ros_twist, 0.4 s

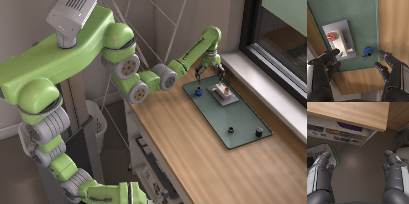R 489 -135 138, 26 34 -90, 93 -34 14, 126, tips 18 -74 147, 18 74 147, -18 74 147, -18 -74 147. L 229 688 121, 1 1 -100, -72 -69 -2, 92, tips 18 56 147, 18 -52 147, -18 -52 147, -18 54 147. Base. Camera 918 -756 1391, -44 60 -67, 83 56 -4

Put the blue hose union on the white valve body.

right_twist: {linear: {x: 0.001, y: 0.001, z: 0.000}, angular: {x: 0.00, y: 0.00, z: 0.00}}
right_gripper: {position: 0.126}
right_thumb: {thumb_x: 0.000, thumb_y: 0.000, thumb_z: 0.000}
right_index: {index_x: 0.000, index_y: 0.000, index_z: 0.000}
right_middle: {middle_x: 0.000, middle_y: 0.000, middle_z: 0.000}
right_ring: {ring_x: 0.000, ring_y: 0.000, ring_z: 0.000}
left_twist: {linear: {x: -0.074, y: -0.033, z: -0.112}, angular: {x: -0.01, y: 0.02, z: -0.04}}
left_gripper: {position: 0.064}
left_thumb: {thumb_x: 0.000, thumb_y: -0.025, thumb_z: 0.000}
left_index: {index_x: 0.000, index_y: 0.037, index_z: -0.001}
left_middle: {middle_x: 0.000, middle_y: 0.037, middle_z: -0.001}
left_ring: {ring_x: 0.000, ring_y: -0.035, ring_z: -0.001}
cmd_vel: {linear: {x: 0.000, y: 0.000}, angular: {z: 0.000}}
